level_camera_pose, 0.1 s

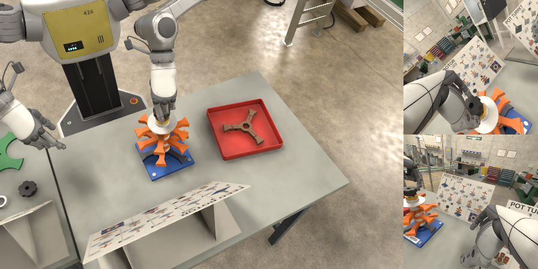R -357 770 496, 36 91 23, 53 0 -85, 39, tips 12 13 134, 16 89 136, 7 47 80, -11 44 71. L -72 741 575, 1 100 1, -15 -1 99, 28, tips 13 -19 134, 17 -77 135, 7 -49 68, -12 -46 60. Base. Camera 997, 5 83 56, 100 -6 0
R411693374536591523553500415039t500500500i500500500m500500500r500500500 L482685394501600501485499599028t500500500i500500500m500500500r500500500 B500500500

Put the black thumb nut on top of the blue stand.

L482685393500600500530500595013t505477496i503522494m500501500
